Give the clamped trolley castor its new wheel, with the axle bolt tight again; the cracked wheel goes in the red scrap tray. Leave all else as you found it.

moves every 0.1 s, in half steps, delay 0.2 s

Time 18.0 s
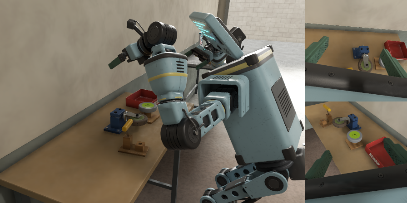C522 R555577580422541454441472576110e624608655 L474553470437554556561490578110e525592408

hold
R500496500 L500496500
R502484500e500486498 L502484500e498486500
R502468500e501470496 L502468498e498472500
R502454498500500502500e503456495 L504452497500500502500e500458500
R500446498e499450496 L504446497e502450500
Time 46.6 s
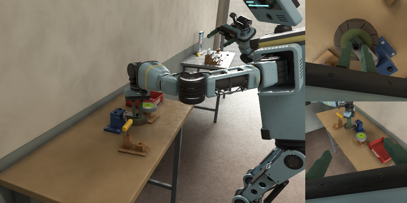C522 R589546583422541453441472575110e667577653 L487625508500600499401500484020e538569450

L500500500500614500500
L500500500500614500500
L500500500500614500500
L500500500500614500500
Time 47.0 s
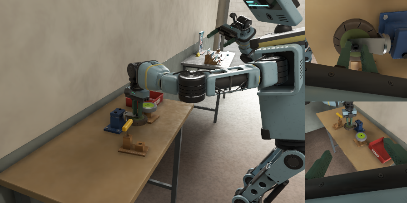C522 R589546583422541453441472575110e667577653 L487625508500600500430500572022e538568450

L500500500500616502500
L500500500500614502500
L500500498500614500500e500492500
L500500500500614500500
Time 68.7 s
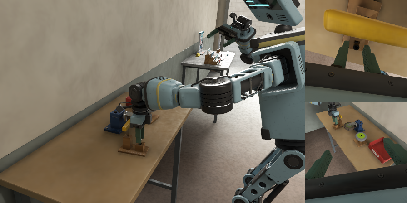C522 R589546583422541454441472575110e667577653 L492635468500600500527500596031e552565422

L505464566511506529540
L506470590515508540540
L507470604518510548529
L509470608518512550500
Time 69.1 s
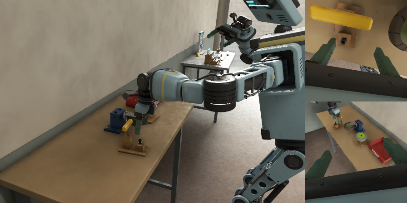C522 R589546583422541454441472575110e667577653 L493626479484599506530499595089e554562419

L506474602516512546500
L495496580512508535500
L482520554507504521500
L484520529504502510500
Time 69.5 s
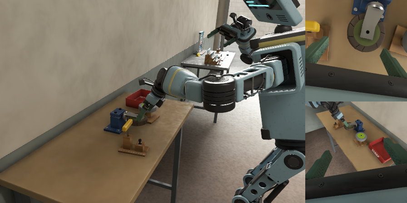C522 R589546583422541453441472575110e667577653 L494620501452586520538500592110e553563420

hold
hold
hold
hold
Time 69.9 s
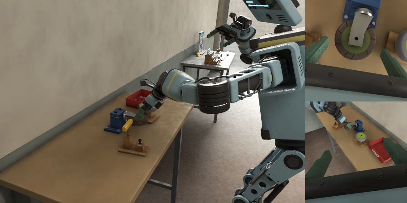C522 R589546583422541454441472575110e667577653 L492623506447582522539501592110e551566424

hold
L498502498
hold
hold
hold
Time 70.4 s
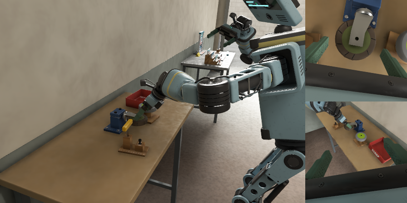C522 R589546583422541453441472575110e667577653 L491623506447582522539501592110e551566423

L492514501
L485528505502500500500
L481534507
L479532509
L479532509
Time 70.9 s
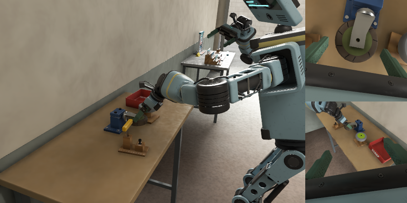C522 R589546583422541454441472575110e667577653 L490626506447582522539500592110e550567424

L481530509e489508520
L488518504e494500511
hold
L500502500
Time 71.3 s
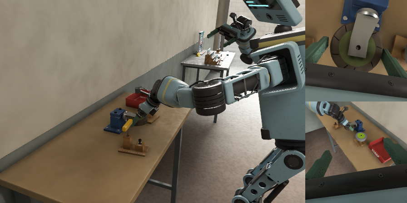C522 R589546583422541454441472575110e667577653 L486633508448582523539500592110e548570428

hold
L500500500500500500480
hold
hold
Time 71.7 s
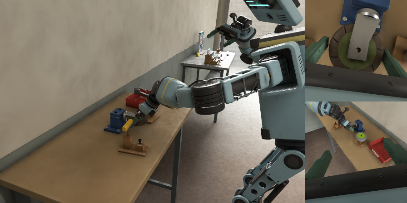C522 R589546583422541453441472575110e667577653 L485634508447582523539500592110e548569429

hold
L504500497
L523500490
L545500480
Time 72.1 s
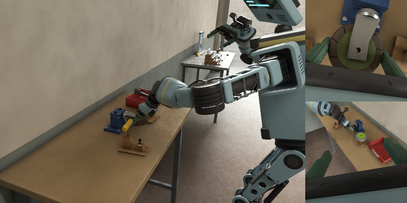C522 R589546583422541454441472575110e667577653 L485634508447582523540500592100e548569429

L561500474
L565498473
L565488477500502500500
L559472488500504500500
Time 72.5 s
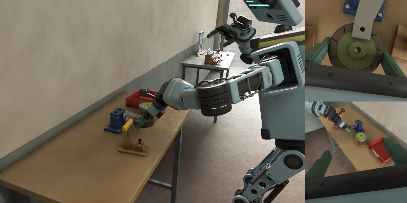C522 R589546583422541453441472575110e667577653 L495634504447582523539500592100e551568423

L537448516500506498500
L510434547498510498500
L493448582498512498500
L487476607500512500500e446518578
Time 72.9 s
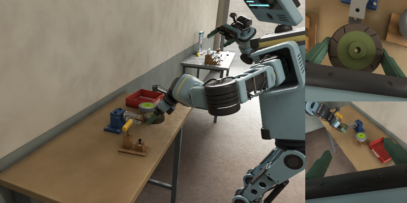C522 R589546583422541453441472575110e667577653 L505628503448582524542500591100e555565418

L487496622500514500500
L488502626500514500500
L490504625500512500500
L490504627502512500500
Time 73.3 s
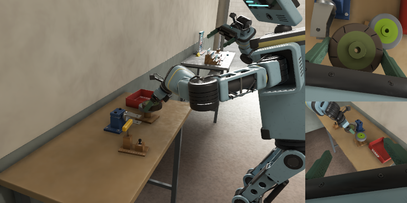C522 R589546583422541454441472576110e667577653 L503621524451583528550500587100e545568433

L488504626502514502500e473512610
L488504626500514502500
L488504626500512502500
L488506628502512500500
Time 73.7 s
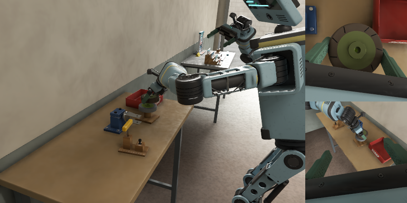C522 R589546583422541454441472575110e667577653 L500622555455583533559500580100e537573457

L488506626502514502500
L488504624502514502500
L489504617500512502500
L490504601500510502500
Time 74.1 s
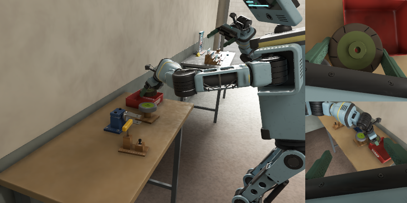C522 R589546583422541454441472575110e667577653 L498624582458582538567500574100e536575482

L493502560502506502500
L497500519
hold
hold
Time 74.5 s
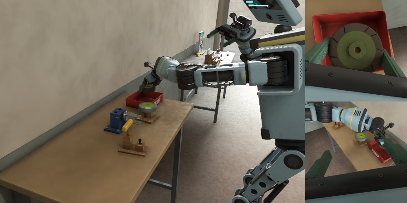C522 R589546584422541454441472576110e667577653 L496625600460582541571500570100e542575504

L503512504486500488500
L508526509476500478500
L510544511481500481500
L504562501
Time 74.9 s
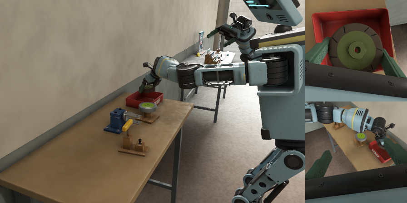C522 R589546583422541454441472575110e667577653 L496627600465587536571500570100e543574506

L500570498
L498566498
L500550500
L500532500
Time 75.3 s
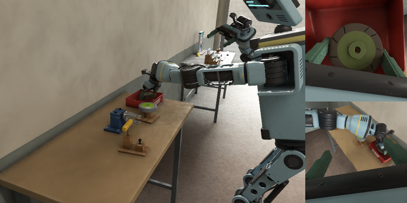C522 R589546583422541454441472575110e667577653 L497640600470591530571500570100e549577516

L500514500
hold
hold
hold
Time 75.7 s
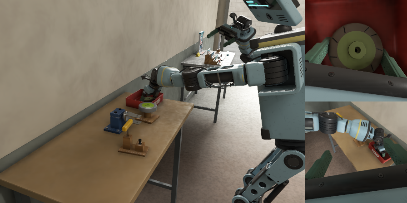C522 R589546583422541454441472575110e667577653 L497646600470590530571500570100e552581518

hold
hold
L500498500
hold
L500498502
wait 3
L500500500500500500511
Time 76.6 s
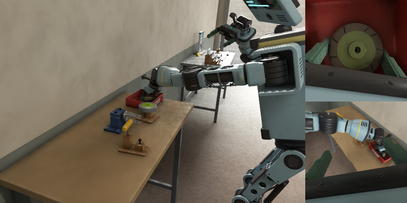C522 R589546583422541453441472575110e667577653 L497646601470590530571500570100e552581518

hold
hold
hold
L500482500
L502450500
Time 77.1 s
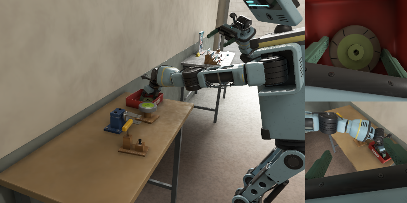C522 R589546583422541454441472575110e667577653 L497646601470590530571500570110e552581519

L501424494
L503416483502498502500
L504430465503496504500
L508458438503492504500
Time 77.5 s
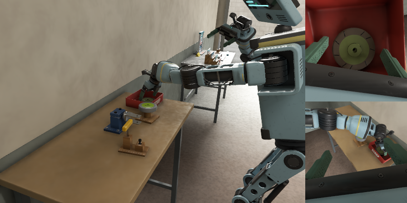C522 R589546583422541453441472575110e667577653 L497636600470590530571500570110e548577515

L513482419505490505500
L516488400505488507500
L518490388508488509500
L519490379508486511500e485496367
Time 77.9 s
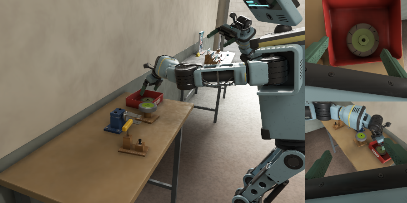C522 R589546583422541453441472575110e667577653 L499626589465588531567501574110e539574497

L519490377508486509500e495492371
L518490384508488509500e507494377
L515496390508488509500e514496386
L503508420505490505500
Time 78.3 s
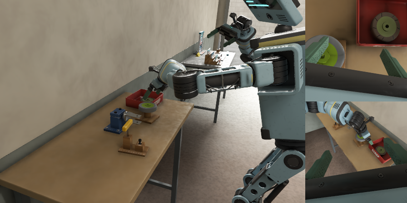C522 R589546583422541453441472575110e667577653 L503623564455583532560501580110e536573469

L491522455502494500500
L489518484
hold
hold
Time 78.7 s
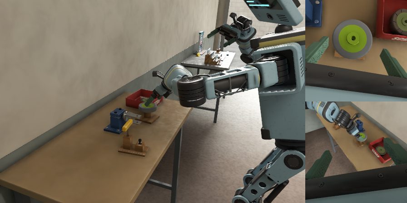C522 R589546583422541453441472575110e667577653 L504624546449580533554500584110e538573452

hold
L490514504498500498500
L481526507497500494500
L480534511
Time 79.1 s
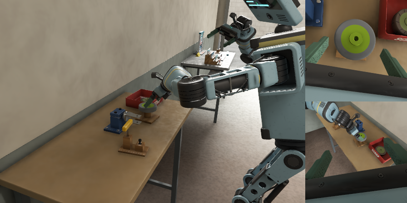C522 R589546583422541453441472575110e667577653 L504625546449580532554500584110e539573451

L480532511
L480534511
L482530511
L489520508
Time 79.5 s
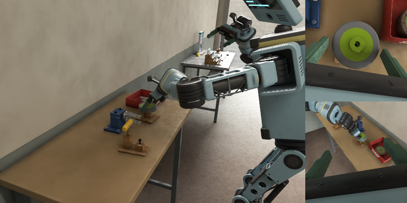C522 R589546583422541454441472575110e667577653 L499631548451582531554500584110e538576455

hold
hold
hold
L500500500498500500480
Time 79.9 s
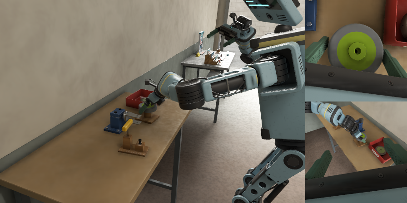C522 R589546583422541454441472575110e667577653 L497636549451582531554500584110e538578457

L500500500
hold
hold
L500484500
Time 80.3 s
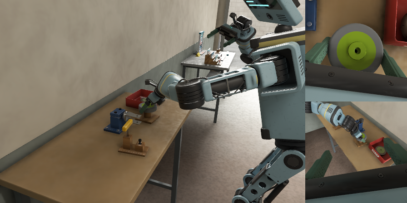C522 R589546583422541453441472575110e667577653 L497636549451582531554500584100e538578457

L500454500
L501430484502498500500
L507426456502496500500e501460455
L512442425500492500500
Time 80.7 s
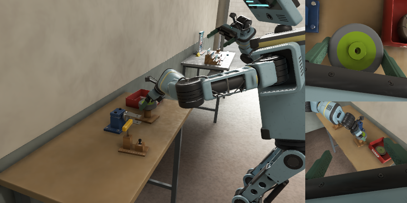C522 R589546583422541454441472575110e667577653 L497629549451582531554500584100e538576457

L516472400498490498500
L516496388500490498500
L517506382500490500500
L518506384500488500500
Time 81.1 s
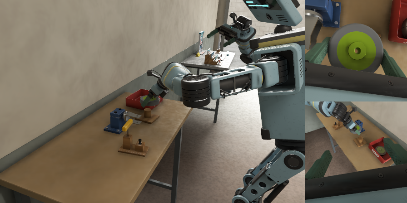C522 R589546583422541453441472575110e667577653 L500620532450582528549500587100e540569443

L516506388500488500500
L513524407500490500500
L510554436
L501566467498498500500
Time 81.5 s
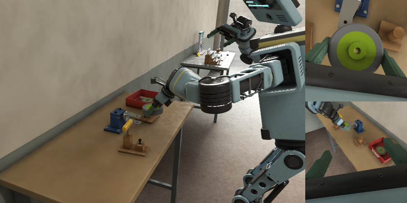C522 R589546583422541453441472575110e667577653 L503621510448582524542500591100e551565422

L490554489
L488532504
hold
hold
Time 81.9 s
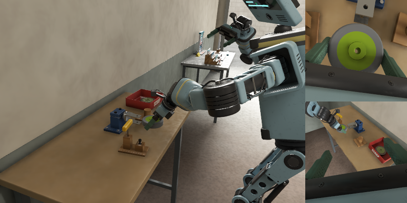C522 R589546583422541454441472575110e667577653 L503633501447582522540501592100e555566418

hold
hold
L481500507
L462500514502500500500
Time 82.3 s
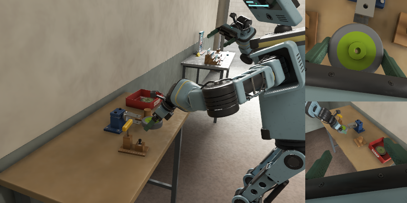C522 R589546583422541454441472575110e667577653 L503634501447582522540501592100e555567419

L453500520e480504528
L453500522
L453498522
L457500519
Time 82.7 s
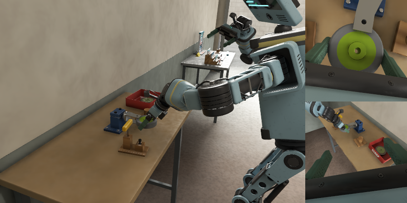C522 R589546583422541454441472575110e667577653 L494634504447582523540500592100e552568422

L462500516
L474500512
L486500504
hold
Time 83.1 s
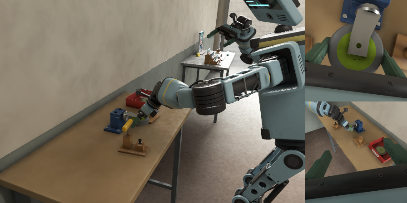C522 R589546583422541454441472575110e667577653 L486634508447582523540500592100e548569428

hold
L500500500
hold
hold
L500500500500500500511
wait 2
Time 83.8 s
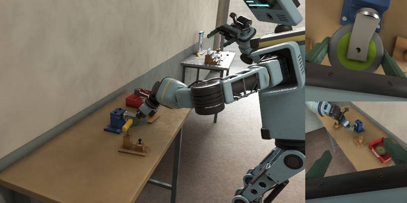C522 R589546583422541454441472575110e667577653 L485634509447582523540500592100e548570429

hold
L508490497
L521470491
L528454487
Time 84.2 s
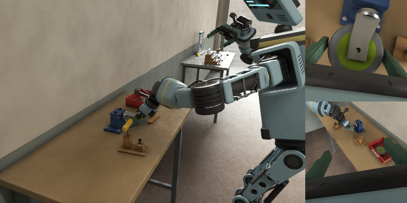C522 R589546583422541453441472575110e667577653 L485634509447582523540500592110e548570429

L532450487
L525462490
L511482494
hold
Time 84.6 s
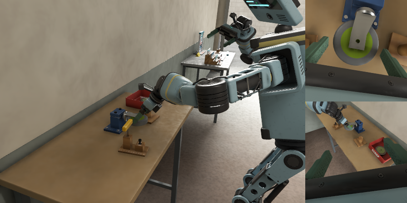C522 R589546583422541453441472575110e667577653 L490626506447582523540500592110e550566424

hold
hold
L501472494503492493460
L501448484508480487460
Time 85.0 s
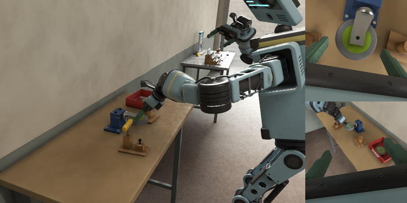C522 R589546583422541453441472575110e667577653 L492624505447582523540500592110e551565423

L500450462516456473460
L499472443524436462460
L500486435526424457460
L502500435519420456460
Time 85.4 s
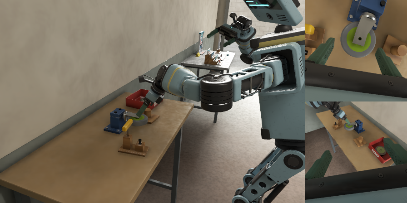C522 R589546583422541453441472575110e667577653 L492616501452586520523491597080e552563421

L502504435515418457500
L500504435512418462500
L499504433506416465500e496492503
L502504435500414465500e493492507
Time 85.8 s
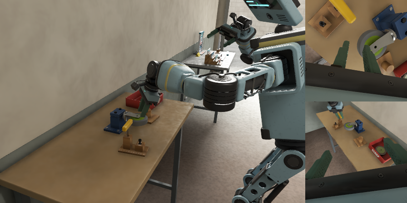C522 R589546583422541453441472575110e667577653 L492615487472595512461477589026e554561419

L502502437497416468500
L501502443496424472500
L500504464495452483500
L500500488
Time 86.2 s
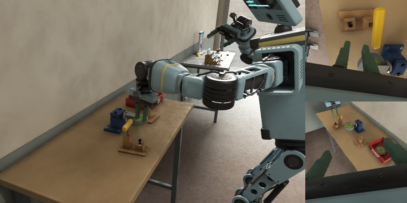C522 R589546583422541454441472575110e667577653 L492615473493600503412492546026e553560420

hold
L500500502500500500500
hold
L500504500
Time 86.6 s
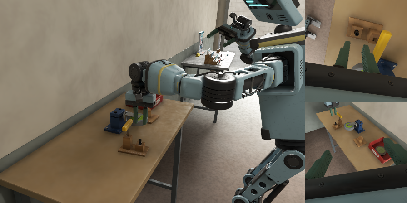C522 R589546583422541453441472575110e667577653 L492615469500600500404500527026e553561420

L500522500
L500544500
L500558500
L498560500
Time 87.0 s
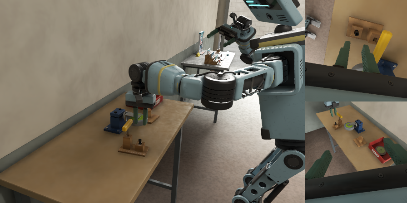C522 R589546583422541454441472575110e667577653 L492617469501600500404501526026e553561420

L500558500
L500552500
L500540500
L500526500
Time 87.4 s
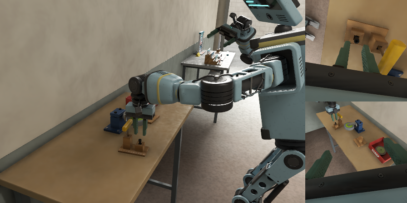C522 R589546583422541454441472575110e667577653 L492630469501600500404501526026e552564421

L500512500500502502500
hold
L500500500500500500500
hold
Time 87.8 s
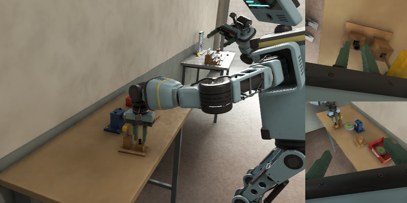C522 R589546583422541454441472575110e667577653 L492636469500600500404500527026e552565422

L500498500500500500474
hold
L500500500
hold
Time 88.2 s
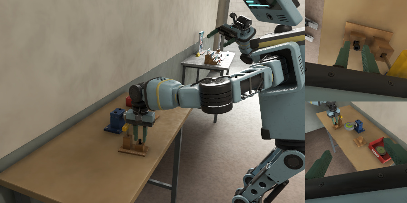C522 R589546583422541454441472575110e667577653 L492636469500600500404500527026e552565422

L500496500500498500500
L500468500500492500500
L500434500500484500500
L500404500500476500500
